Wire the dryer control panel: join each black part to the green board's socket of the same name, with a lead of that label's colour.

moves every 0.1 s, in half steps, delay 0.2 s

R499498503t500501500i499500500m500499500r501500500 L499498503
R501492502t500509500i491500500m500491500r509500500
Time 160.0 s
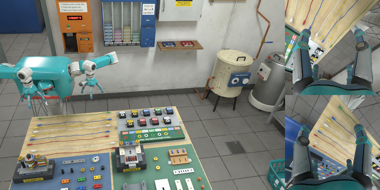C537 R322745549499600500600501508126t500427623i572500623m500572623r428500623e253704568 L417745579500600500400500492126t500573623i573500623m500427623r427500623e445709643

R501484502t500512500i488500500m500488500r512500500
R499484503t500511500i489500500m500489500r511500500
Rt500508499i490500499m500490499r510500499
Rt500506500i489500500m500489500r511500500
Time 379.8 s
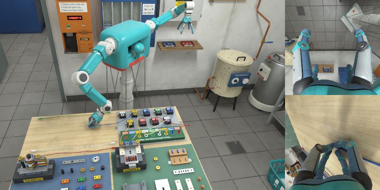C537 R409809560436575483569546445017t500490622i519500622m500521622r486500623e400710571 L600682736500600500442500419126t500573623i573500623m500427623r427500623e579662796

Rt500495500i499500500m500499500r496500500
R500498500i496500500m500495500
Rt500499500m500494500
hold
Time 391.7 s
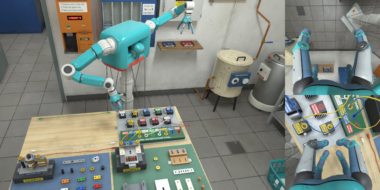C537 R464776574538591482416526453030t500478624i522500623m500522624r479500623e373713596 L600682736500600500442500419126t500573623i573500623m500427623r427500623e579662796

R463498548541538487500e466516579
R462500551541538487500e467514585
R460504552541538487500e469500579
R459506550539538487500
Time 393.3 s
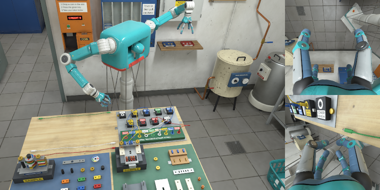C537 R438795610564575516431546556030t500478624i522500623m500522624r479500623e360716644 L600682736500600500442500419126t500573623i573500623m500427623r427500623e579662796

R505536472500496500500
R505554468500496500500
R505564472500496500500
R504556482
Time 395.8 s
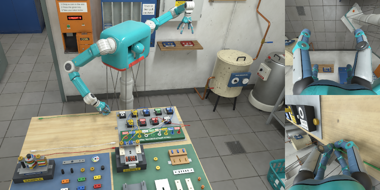C537 R440812602563575518429546553005t500495623i513500621m500514621r494500623e367729636 L600682736500600500442500419126t500573623i573500623m500427623r427500623e579662796

Rt500529472m500462463r539500453
Rt500527474
Ri463500462
hold
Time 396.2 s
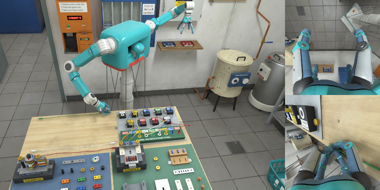C537 R440811602563575518429546554001t500498620i513500621m500513621r495500622e367729636 L600682736500600500442500419126t500573623i573500623m500427623r427500623e579662796

hold
R498474501
R502444499498498501500
R512412493495496503500t500525477i464500466m500464466r538500458
R524392486489490504500t500521483i469500475m500469475r533500468
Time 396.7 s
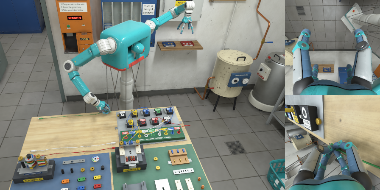C537 R440806602563575518429547553001t500498620i513500621m500513621r495500622e365725636 L600682736500600500442500419126t500573623i573500623m500427623r427500623e579662796

R542390477476478506500t500519484i471500477m500471477r532500470
R557400471465466511500
R570416465459462513500t500521483i469500475m500469475r533500468
R578434463459462513500t500523480i466500470m500466470r536500462
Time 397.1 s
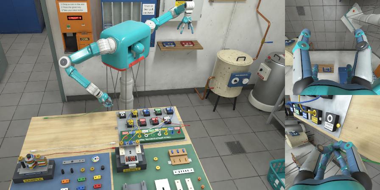C537 R449783597556582514419550532001t500498620i513500621m500513621r494500622e361715626 L600682736500600500442500419126t500573623i573500623m500427623r427500623e579662796

R581450464458462512500t500519484i471500477m500471477r532500470
R582464466458462512500e567550415
R584474469458462512500e586578436
R586480473458462512500e600590453
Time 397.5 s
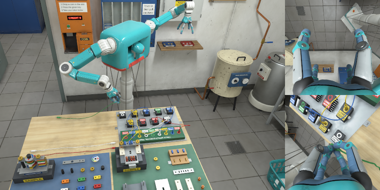C537 R466772589545589501411545491001t500498620i513500621m500513621r494500622e372722605 L600682736500600500442500419126t500573623i573500623m500427623r427500623e579662796

R587486479458462512500e609586465
R587490484459462513500e610566464
R588494490459462513500
R589496496458462512500
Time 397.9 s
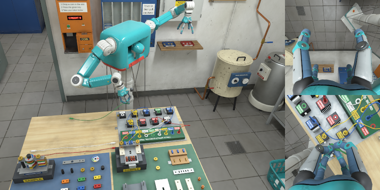C537 R485769583538591485416527454001t500498620i513500621m500513621r494500622e395739596 L600682736500600500442500419126t500573623i573500623m500427623r427500623e579662796

R591498507458462512500
R588502515458464512500
R589506524458462512500
R589508533459462513500e603508484
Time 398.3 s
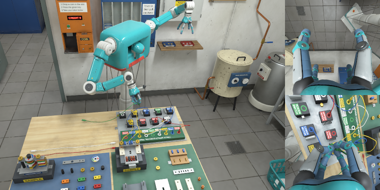C537 R505770584536587467432500427001t500498620i513500621m500513621r494500622e418743586 L600682736500600500442500419126t500573623i573500623m500427623r427500623e579662796

R590516542459462513500e604506493
R588526547460462511500e596508508
R583542554460462511500e590510521
R578560557463464512500e581512530
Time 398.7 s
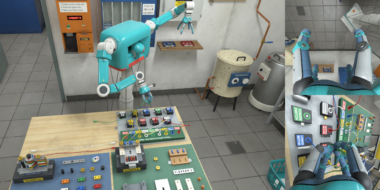C537 R525774592540578451457469415001t500498620i513500621m500513621r494500622e441745585 L601683736500600500442500419126t500573623i573500623m500427623r427500623e579662796

R562580550474476507500t500521483i469500475m500469475r533500468e561516539
R545590539487488505500t500523480i466500470m500466470r536500462e540520542
R522576522t500526476i464500465m500463465r538500456e519518533
R506556510500498500500t500527474i463500462m500462462r539500453e503512521
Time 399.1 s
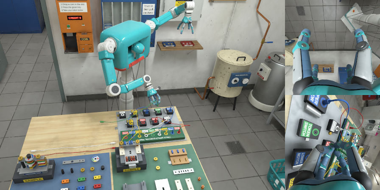C537 R540790602545570444476449417001t500498620i513500621m500513621r494500622e455748593 L601682736500600500442500419126t500573623i573500623m500427623r427500623e579662796

R499530503t500525477i464500466m500464466r538500458
Rt500521483i469500475m500469475r533500468
Rt500519484i471500477m500471477r532500470
hold
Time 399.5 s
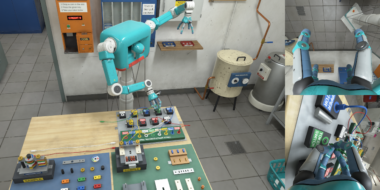C537 R541798603546569444477449417001t500498620i513500621m500513621r494500622e456750596 L600682736500600500442500419126t500573623i573500623m500427623r427500623e579662796

R498498501
R501504506
R505510513
R503512510
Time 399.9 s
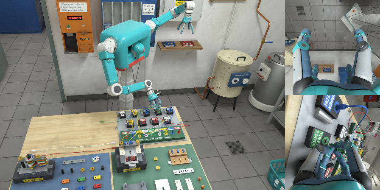C537 R541799604545570444477449417001t500498620i513500621m500513621r494500622e456750597 L600682736500600500442500419126t500573623i573500623m500427623r427500623e579662796

R500512504
R500510500
R500508500
R498506501
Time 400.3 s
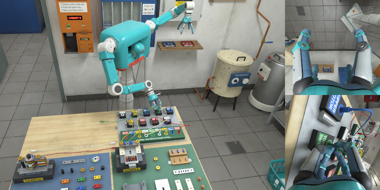C537 R542802605545570444477449417001t500498620i513500621m500513621r494500622e456751599 L600682736500600500442500419126t500573623i573500623m500427623r427500623e579662796

R498508501t500521483i469500475m500469475r533500468
R498508501t500523480i466500470m500466470r536500462
Rt500525476i464500465m500463465r538500456
Rt500526474i463500462m500462462r539500453
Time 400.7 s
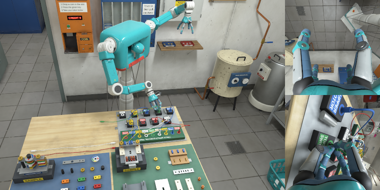C537 R542803605546569444476449417001t500498620i513500621m500513621r494500622e456751599 L600682736500600500442500419126t500573623i573500623m500427623r427500623e579662796

hold
Rt500526475
R498504501r539500454
R498510501
R498518501
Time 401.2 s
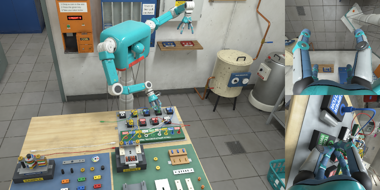C537 R542803605546569444476449417001t500498620i512500621m500513621r494500622e456751599 L600682736500600500442500419126t500573623i573500623m500427623r427500623e579662796

R498522501
R498524501
R498522501
hold
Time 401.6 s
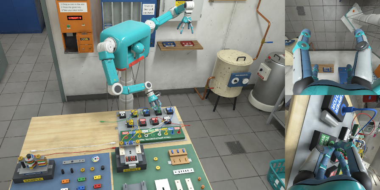C537 R542804605546568444476448418001t500499620i512500621m500513621r494500622e456752600 L600682736500600500442500419126t500573623i573500623m500427623r427500623e579662796

hold
R498510501
R498504501e503496494
R498498501
R498494501
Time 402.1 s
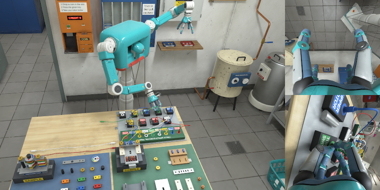C537 R542805605546569444476449418001t500498620i512500621m500513621r494500622e456751599 L600682736500600500442500419126t500573623i573500623m500427623r427500623e579662796

hold
Rt500522480i467500470m500466470r536500463
R499494503t500521482i468500473m500467473r535500466
Rt500524479i465500468m500465468r537500460
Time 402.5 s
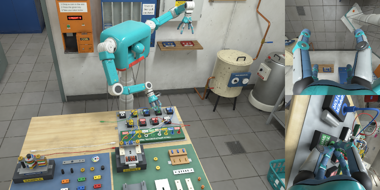C537 R542804605545570445477449417001t500498620i512500621m500513621r494500622e457751599 L601682736500600500442500419126t500573623i573500623m500427623r427500623e579662796

Rt500520484i470500476m500470476r532500470
Rt500507495i488500494m500488494r513500492
R499496503t500499500i501500500m500501500r499500500
Rt500497500i502500500m500502500r499500500
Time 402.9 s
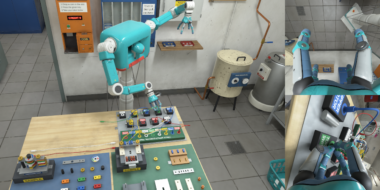C537 R542804605545570444477449417001t500498620i513500621m500513621r494500623e457751599 L601682736500600500442500419126t500573623i573500623m500427623r427500623e579662796

R498496501t500496500i503500500m500503500r498500499
R500494500t500496500i504500500m500503500r498500499
R498488501t500487502i512500501m500511501r489500500
R490472510t500486502i514500501m500513501r489500500
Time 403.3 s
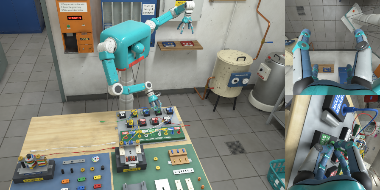C537 R542804605545570445477449417009t500494620i516500622m500517622r490500623e457751599 L600682736500600500442500419126t500573623i573500623m500427623r427500623e579662796

R478452519t500488502i508500501m500510501
R463424516i501500500m500501500e479494479
R447406507499498503500t500497501i495500500m500496500e473486465
R424416483505488518500m500494500e454472443
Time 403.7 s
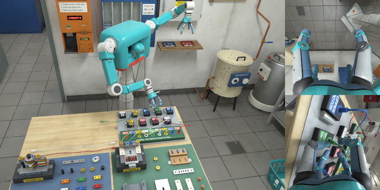C537 R537793608546570445477449417034t500480623i527500623m500528623r480500623e454751597 L601683736500600500442500419126t500573623i573500623m500427623r427500623e579662796

R402436461511480535500r499500500e438456427
R392456455514474545500e432446423
R393472457516472549500e432440432
R399482458516470549500e436434439
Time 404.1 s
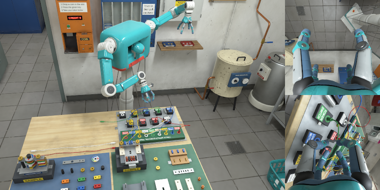C537 R517779602535582455499452412030t500479623i522500623m500522623r479500623e441742582 L600682736500600500442500419126t500573623i573500623m500427623r427500623e579662796

R403486458516470549500
R407490460516472549500
R408492462514472550500
R410494466514472550500
